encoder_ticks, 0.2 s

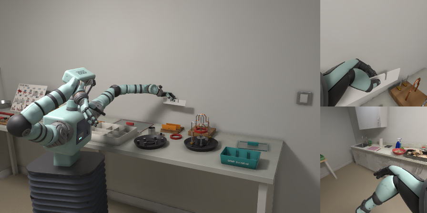R joints 24 114 38 128 -148 143 -89, 363 -363 1285, 74 10 -67, 3 -99 -12, 81, tips 13 -10 103, 18 89 104, 3 90 105. L joints 55 105 -58 63 -67 29 -138, 540 704 1116, 71 -30 -64, -43 -90 -6, 0, tips 15 -36 102, 18 -49 104, 4 -46 101. Torso joints 230. Base. Camera 837 -1476 1633, -18 95 -25, 98 18 -2
2317,3347,2481,3504,367,3678,1038,81,13,-10,103,18,89,104,3,90,105,2668,3244,1386,2768,1281,2378,473,0,15,-36,102,18,-49,104,4,-46,101,230,0,0,2048

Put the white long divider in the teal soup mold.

2314,3339,2476,3500,361,3672,1035,81,13,-10,103,18,89,104,3,90,105,2677,3241,1385,2773,1253,2381,494,0,15,-50,96,17,-41,101,4,-40,98,230,10,-11,2043
